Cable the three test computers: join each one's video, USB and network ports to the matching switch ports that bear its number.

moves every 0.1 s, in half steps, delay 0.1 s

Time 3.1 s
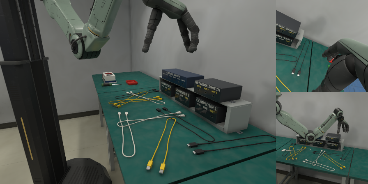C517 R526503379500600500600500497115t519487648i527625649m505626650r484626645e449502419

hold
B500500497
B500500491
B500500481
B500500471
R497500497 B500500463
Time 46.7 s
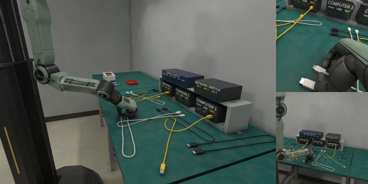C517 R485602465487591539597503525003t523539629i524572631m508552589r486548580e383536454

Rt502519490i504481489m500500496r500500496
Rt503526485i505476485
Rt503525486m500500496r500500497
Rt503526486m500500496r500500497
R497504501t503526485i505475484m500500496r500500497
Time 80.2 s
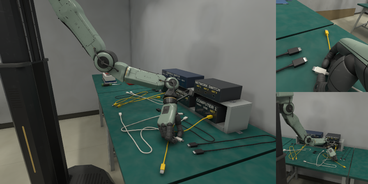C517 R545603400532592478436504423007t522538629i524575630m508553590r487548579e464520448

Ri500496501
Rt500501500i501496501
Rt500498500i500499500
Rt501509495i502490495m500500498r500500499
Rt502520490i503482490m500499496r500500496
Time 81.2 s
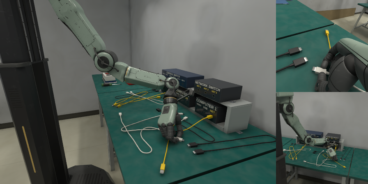C517 R546603400532592478437504423001t522541628i525570631m508552583r487548574e464520448

Rm500500496r500501497
Ri505474483m500500496r500501497
hold
Rm500501498r500501498
hold
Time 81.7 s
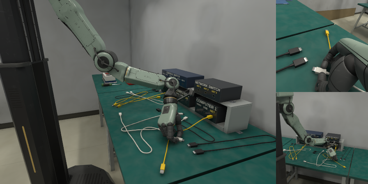C517 R546602400532592478437504423001t521541629i525570631m508552577r487550569e464520448

R497492503t504525485i505476484m500502499r500502499
R493470506t504524487i505477486m500501499
R505452517500490500500t504522488i504479487r500501499
R518448532498476499500t503518491i504482490m500500499
R531456543496468499500i504482489
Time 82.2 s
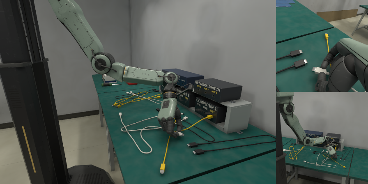C517 R546595403533592480441504419002t521541629i524570632m508554576r486552567e460523449

R538472548496464499500t503520489i504480488
R540482547498462499500t503519490i504481489
R539486546499462497500i504481488
R539488546499464497500t503518491i503483489
R538490548499464497500t503516492i503484491
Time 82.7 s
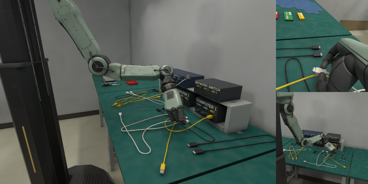C517 R557588416540591490472502404002t521541629i525570632m508554575r486552567e454526453

R538492548499462497500t503512494i502488493
R538496548499462497500t502511495
R540500547499462496500t502513494i498487492
R540502547499462496500t503515492i501485491
R542506543499468497500t503517491i503483490
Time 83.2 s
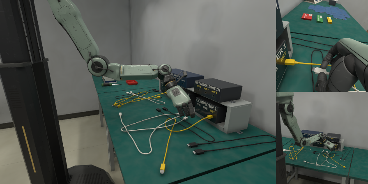C517 R568587430542591504508501400002t521541629i524570632m508554575r486552567e452527455

R546512538499476497500t503519490i503481489
R545516529501484498500t503520489i502481488
R538516518
R524510509
R509502503
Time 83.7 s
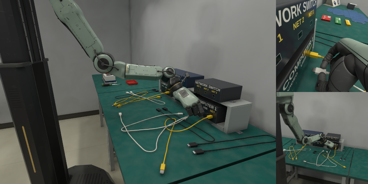C517 R579591439542590510524500403002t521541629i525570632m508554575r486552567e459523457

Rt504518491i503482489
Rt503514493i502486492
Rt503510495i502490494m500501499r500501499
R503502499
R508502501497504501500m500500501
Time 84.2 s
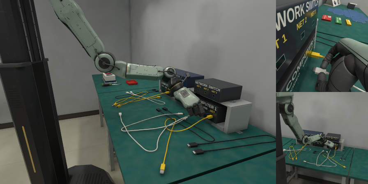C517 R580591439542590511524500403002t522541629i525570632m508555574r486552567e461522457

R515500506496508501500r500499501
R517500506496508501500
R513500505497506501500
R509500503497504501500
R508498503
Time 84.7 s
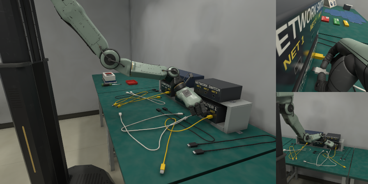C517 R584591440542590506519497402002t522541629i525570632m508554576r486552567e467518459

R508500503
R508500503
R508498503
R507496505501498496500t502513494i502487493
R507498505t503515493i502485492
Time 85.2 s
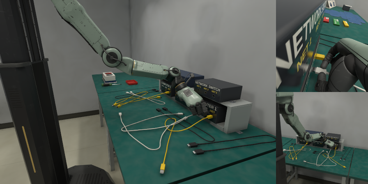C517 R585591440542591505518497402002t522541629i525570631m508554576r486552567e470516459

Rt503516492i503484491
R506500502500500500500t504518491i504482490
Rt504520490i502480488
R506500502
hold
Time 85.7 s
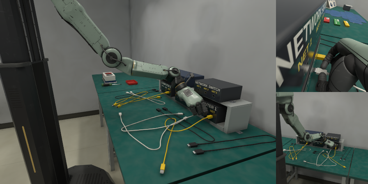C517 R585591440543590505518497402002t520541629i524570632m508554576r486552567e469517459

hold
Rt506523487i505478485
R506500502t506526484i505474482
R508500503t507527483i506474481
R509498503
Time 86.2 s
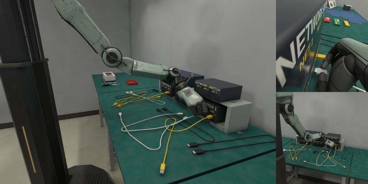C517 R586591440543590505518497402002t520541629i524570632m508554576r486552567e470516460

R513498505
R515498506
R517498506
R515498506
R511496504
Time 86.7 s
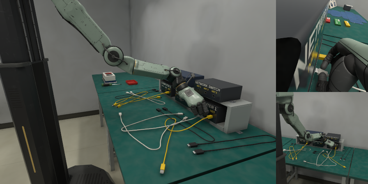C517 R587591441543590505518497402002t520541629i524570632m508554576r486552567e472515460

R508496503
hold
hold
R505496504499500497500
R505496504498500493500
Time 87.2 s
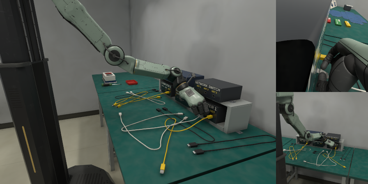C517 R588591441543590505518497402002t520541629i524570632m508554576r486552567e473514460

R505496504499500491500
R506496502500500494500
R508498503507500494500
R508498501510500495500
R508498501513500498500
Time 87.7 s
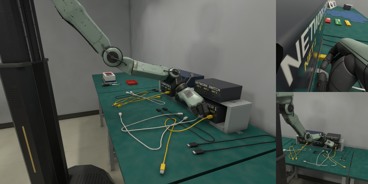C517 R588591441548587507518498402002t520541629i524570632m508554576r486552567e471516460

R508498503515500501500
R508498503513500500500
R507498505511498500500
R507498505504498499500
R508500503496500499500
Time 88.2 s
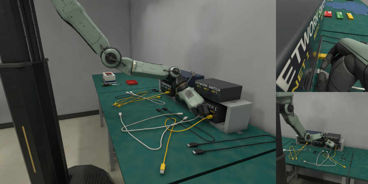C517 R588591442548587516518508402002t521541629i524570632m508554576r486552567e469517458

R508500503492500497500
R508498503492498499500
hold
R506498502498500499500
hold
